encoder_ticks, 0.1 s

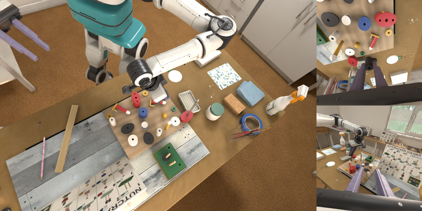R joints 122 39 -130 114 16 22 81, 427 44 336, 6 91 -40, 100 -6 0, 40. L joints 72 80 -80 117 -96 114 -2, 270 457 165, -39 30 -87, -62 -79 1, 24. Torso joints 357. Base. Camera 635 518 801, -43 -9 -90, -43 90 11
3441,2493,568,3346,2233,2299,2967,40,2863,2959,1140,3377,950,3345,2028,24,357,0,0,2048

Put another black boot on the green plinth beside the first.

3441,2493,568,3346,2233,2300,2967,40,2997,2927,1050,3322,882,3357,1815,0,357,0,0,2048
